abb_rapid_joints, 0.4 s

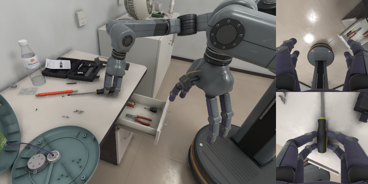R joints 59 49 -51 67 -120 83 -64, 766 -388 314, 23 -7 -97, -27 -96 0, 26, tips 22 -22 176, 22 23 176, -22 24 176, -22 -24 176. L joints 92 25 -85 80 -89 96 -35, 612 -10 455, 0 0 -100, 0 -100 0, 151, tips 22 88 176, 22 -88 176, -22 -88 176, -22 88 176. Torso joints 510. Camera 925 209 798, -36 -69 -63, -90 42 5
T_ROB_R: MoveAbsJ [59.2,48.9,-50.5,67.1,-120.2,83.3,-64.2], vmax, fine, tool0;
T_ROB_R: g_MoveTo 26.3;
T_ROB_R: Set_thumb [22.1,-22.2,175.9];
T_ROB_R: Set_index [22.1,23.3,176.0];
T_ROB_R: Set_middle [-22.1,23.9,175.9];
T_ROB_R: Set_ring [-22.1,-24.2,175.8];
T_ROB_L: MoveAbsJ [91.7,25.3,-84.6,80.4,-89.5,96.4,-34.8], vmax, fine, tool0;
T_ROB_L: g_MoveTo 151.3;
T_ROB_L: Set_thumb [22.1,87.6,175.9];
T_ROB_L: Set_index [22.1,-87.7,175.8];
T_ROB_L: Set_middle [-22.1,-87.7,175.8];
T_ROB_L: Set_ring [-22.1,87.7,175.8];
Set_torso [510.3];

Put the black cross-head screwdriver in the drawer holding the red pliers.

T_ROB_R: MoveAbsJ [59.2,53.8,-49.5,77.1,-118.5,88.7,-55.5], vmax, fine, tool0;
T_ROB_R: g_MoveTo 6.9;
T_ROB_R: Set_thumb [22.2,8.7,159.5];
T_ROB_R: Set_index [22.1,-22.1,149.9];
T_ROB_R: Set_middle [-22.1,-21.8,150.3];
T_ROB_R: Set_ring [-22.1,21.3,150.5];
T_ROB_L: MoveAbsJ [91.8,25.3,-84.6,80.4,-89.5,96.4,-34.7], vmax, fine, tool0;
